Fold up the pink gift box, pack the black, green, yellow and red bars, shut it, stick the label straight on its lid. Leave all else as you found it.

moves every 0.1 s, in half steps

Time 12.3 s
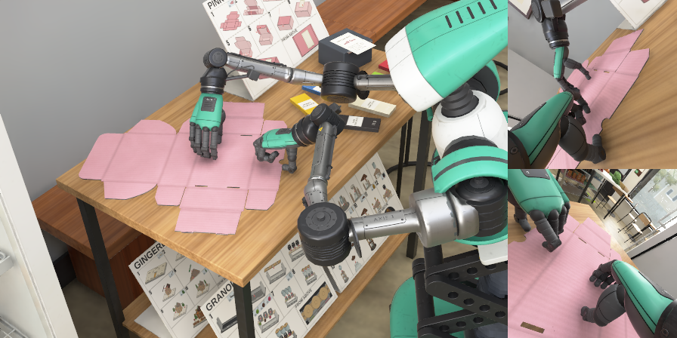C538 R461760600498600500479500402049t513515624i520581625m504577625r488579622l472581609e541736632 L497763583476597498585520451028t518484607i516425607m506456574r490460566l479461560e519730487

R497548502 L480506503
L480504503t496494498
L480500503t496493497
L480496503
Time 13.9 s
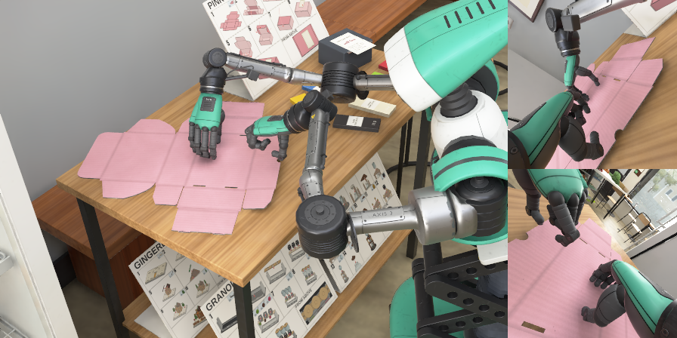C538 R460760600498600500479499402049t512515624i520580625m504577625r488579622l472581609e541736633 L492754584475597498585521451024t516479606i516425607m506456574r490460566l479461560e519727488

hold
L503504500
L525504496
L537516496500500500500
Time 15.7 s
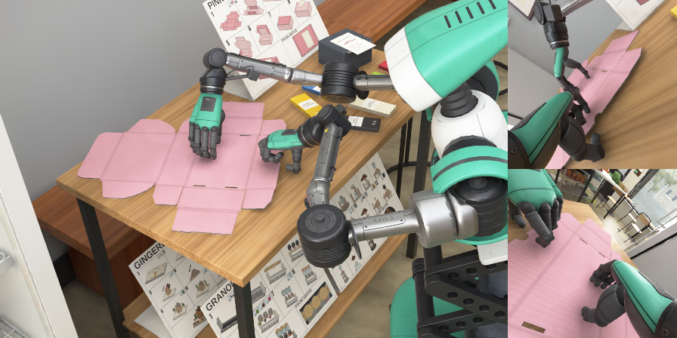C538 R460760600498600500479499402049t512515624i520580625m504577625r488579622l472581609e541736633 L500764582475597498585521451025t517481606i516425607m506456574r490460566l479461560e519731487

hold
hold
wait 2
L490506500t499500500
L486506501
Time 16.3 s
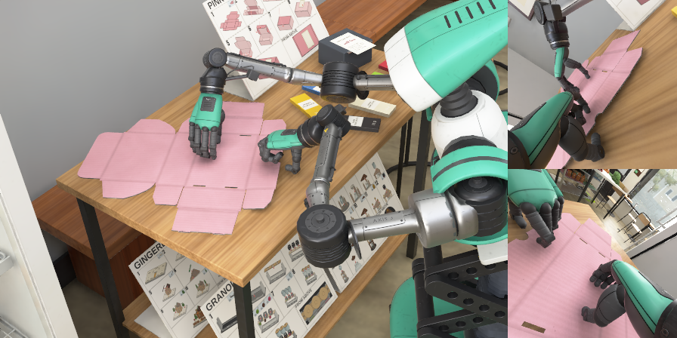C538 R460760600498600500479499402049t512515624i520580625m504577625r488579622l472581609e541736633 L499764582475597498585521451025t516481607i516425607m506456574r490460566l479461560e519731487

L484506502
L485506504499502498500
L483506504
L483506504
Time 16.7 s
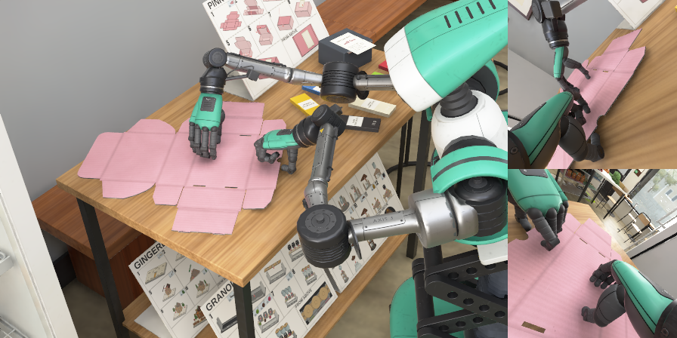C538 R460760600498600500479499402049t512515624i520580625m504577625r488579622l472581609e541736633 L497764583475597498584520451025t516481607i516425607m506456574r490460566l479461560e519731487

L484506502t500501499
L484506502
L484506502
L496504501t501500500
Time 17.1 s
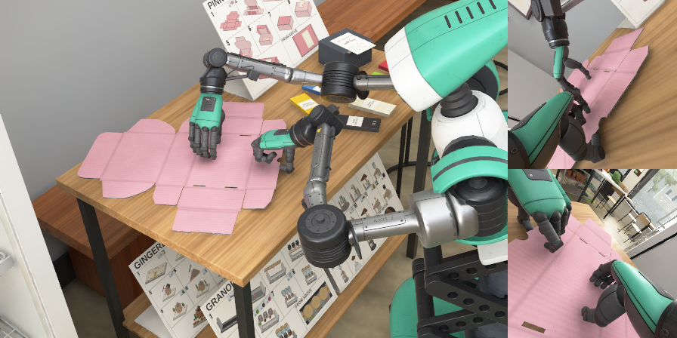C538 R460760600498600500479499402049t512515624i520580625m504577625r488579622l472581609e541736633 L495764583475597498584520450027t517483606i516425607m506456574r490460566l479461560e519731487

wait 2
L494506502t500499500
hold
Lt499499500
Lt498499500
L485506504502502499500
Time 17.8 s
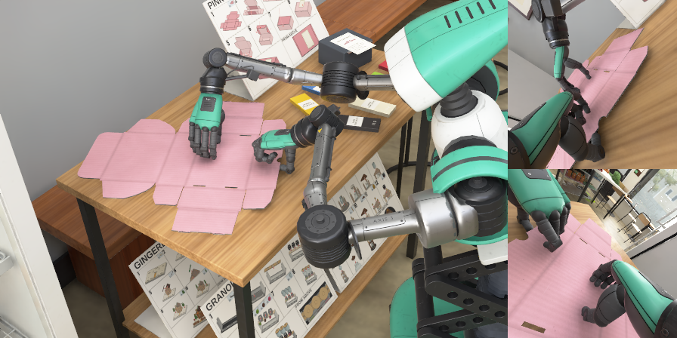C538 R460760600498600500479499402049t512515624i520580625m504577625r488579622l472581609e541736633 L496764583475597498584521450026t517482606i516425607m506456574r490460566l479461560e520731486

L477506506
L474506503
hold
L478508502t497496498
Lt496495498
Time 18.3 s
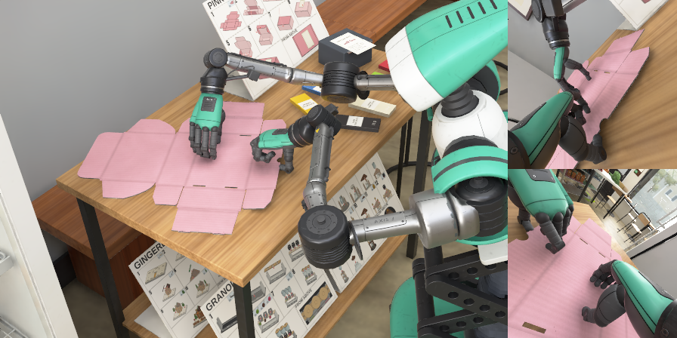C538 R461760600498600500478499402049t511515624i519580625m504577625r488579622l472581609e541736633 L495763583476597499584521450029t519485607i516425607m506456574r490460566l479461560e520732486

L477506503t496494498
L477502503t495494498
L477498503t495493498
L478496502
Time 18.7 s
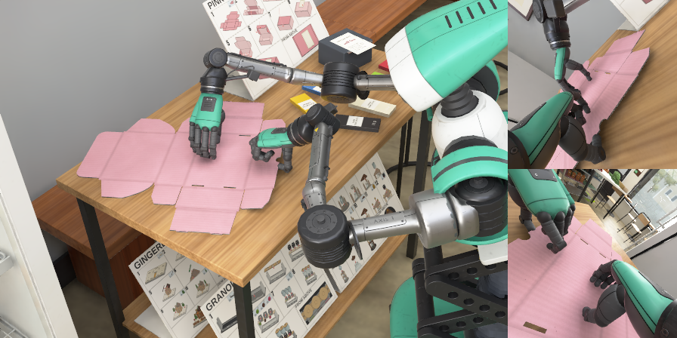C538 R460760600497600500478499402048t510515623i519580625m504577625r488579622l472581609e541736633 L494762583475597499584521450028t517484607i516425607m506456574r490460566l479461560e520731486

Rt505505500 L477494503
L474492503t497492497
R500548503 L477490503
L474488503t497491496
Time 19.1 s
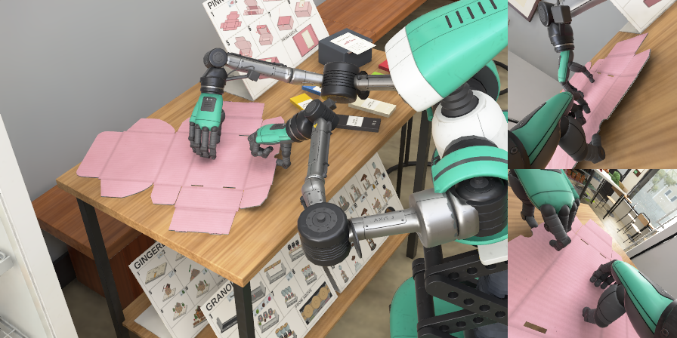C538 R460760600497600500478499402048t510515623i519579625m504577625r488579622l472581609e541736633 L493759583476597499584521450027t517483606i516425607m506456574r490460566l479461560e519730487

R500550503 L473488504
L473488504t498492497
L477490503
Rt505506501 L481486502t499498499
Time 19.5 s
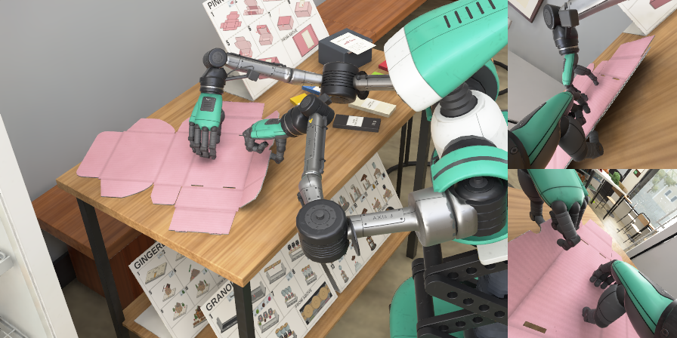C538 R460760600498600499479499402048t510515623i519579625m504577625r488579622l472581609e541736633 L490756584475597499584521450021t516477604i516425607m506456574r490460566l479461560e519729487

Lt499499500
R500548503t505507501 L490498503t499500500
Lt499501501
Lt499501501
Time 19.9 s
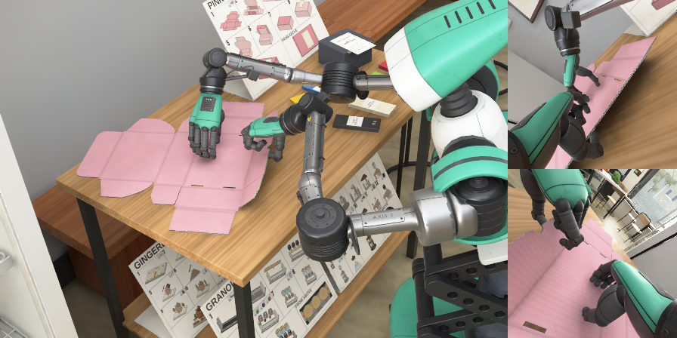C538 R460760600498600500479500402048t510515624i519579625m504577625r488579622l472581609e541736633 L490755584475597499584521450023t516478606i516425607m506456574r490460566l479461560e519728487

Lt500501501
Rt505505500 Lt499501500
Lt499501500
Ri501498500 L494502499
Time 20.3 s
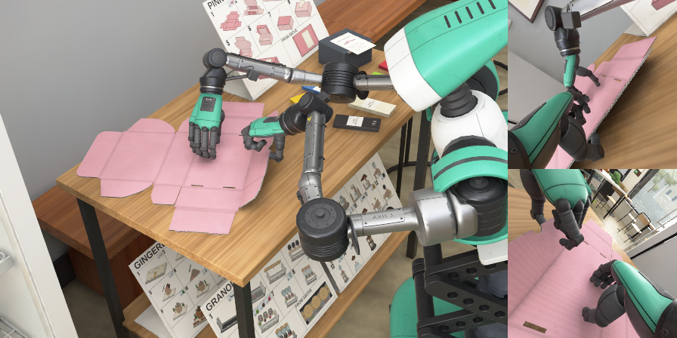C538 R460760600498600500479499402048t510515623i519579625m504577625r488579622l472581609e541736633 L490755584475597499584521450025t516481607i516425607m506456574r490460566l479461560e519728487

L503500498t499500499
L515502496t499500499
Rt505506501i501497501 L516518498
Rt505507501 L512538498t500500499
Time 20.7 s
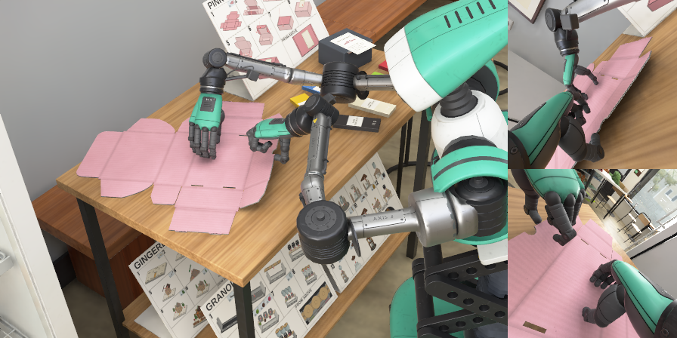C538 R460760600498600500479499402048t510515623i519579625m504577625r488579622l472581609e541736632 L493757583475597499584521450026t516482606i516425607m506456574r490460566l479461560e519729487

L506548501
L497544502
Rt505506500 L480528503e500504500
Rt505505500i502498500 L465510505500498500500t501500500e498494501
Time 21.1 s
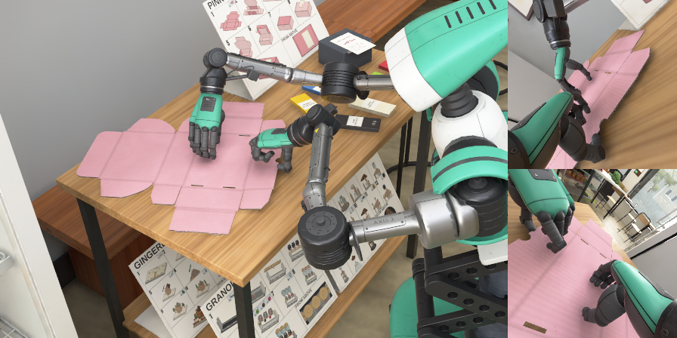C538 R460760600497600500479499402048t510515624i519579625m504577625r488579622l472581609e541736632 L494763583475597499584521450028t518484607i516425607m506456574r490460566l479461560e520732486

Rt505504500 L459488507502498503500
Ri502499500 L457474504505500506500t499495498
L458462492505502509500
Rt507503501 L451456480505504509500t498492497
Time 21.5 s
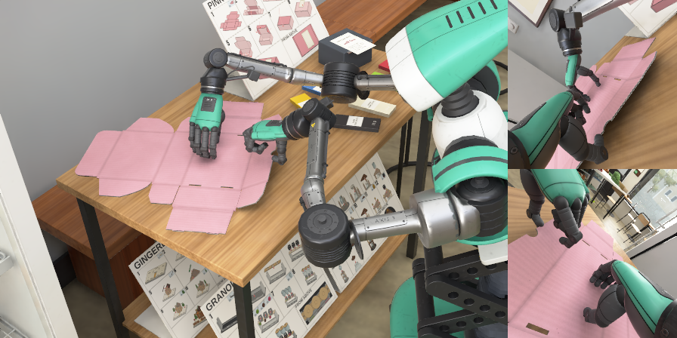C538 R460760600497600500479499402048t508515623i519578624m504577625r488579622l472581609e541736632 L490756583471596502583526450030t521486607i516425607m506456574r490460566l479461560e519729485

R500550503 L436462472505506509500
Rt507503501 L425470467506506511500t495494498e505488455
Rt507503501i501498501 L415486471507502512500t494497499e506494462
Rt507504501 L423490480e504498476
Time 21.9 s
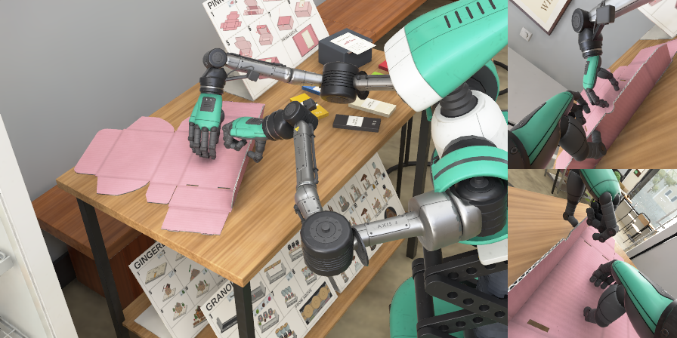C538 R460760600497600500479499402047t508516623i520579625m504577625r488579622l472581609e541736633 L475748577464593508578535449023t519479605i516425607m506456574r490460566l479461560e520727477

L459486484498500497500t495499500e501488489
L496474483493500488500t497500500
Rt507503501 L512462483488500482500t497500500
L512462486488500482500t499502501
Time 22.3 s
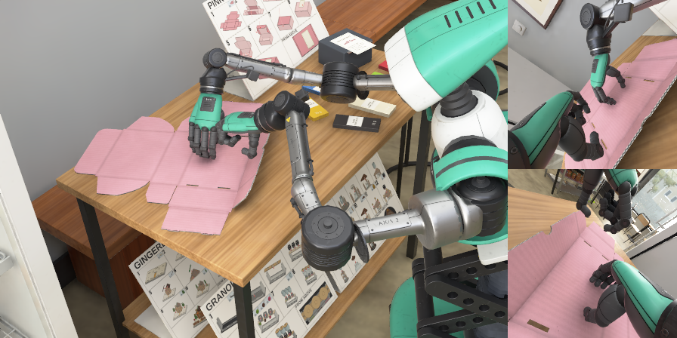C538 R460760600497600499479499402047t508516623i519579625m504577625r488579622l472581609e541736633 L475741573472596502581525447023t515479605i516425607m506456574r490460566l479461560e520723476

Rt507502501 L505478493493500488500t500502501
Ri501499500m500501500 Lt501502501
hold
R501548504
